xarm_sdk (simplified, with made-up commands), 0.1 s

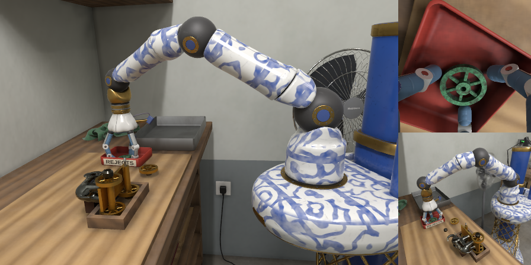R 518 -354 33, 0 1 -100, 47 88 1, 60, tips 0 -39 146, 33 19 147, -33 19 146. Base. Camera 512 614 378, -24 -93 -28, -97 26 -3
arm.set_servo_cartesian([518.5, -354.1, 32.8, 179.3, -0.3, 152.3])
arm.set_gripper_position(361)
arm.move_thumb(0.0, -38.8, 146.5)
arm.move_index(32.7, 19.1, 146.7)
arm.move_middle(-32.8, 19.1, 146.5)
base.move(0.0, 0.0, 0.0)

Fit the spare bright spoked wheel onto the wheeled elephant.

arm.set_servo_cartesian([518.5, -354.1, 37.6, 179.3, -0.4, 152.3])
arm.set_gripper_position(363)
arm.move_thumb(0.0, -38.6, 146.5)
arm.move_index(32.8, 19.3, 146.7)
arm.move_middle(-33.2, 19.5, 146.5)
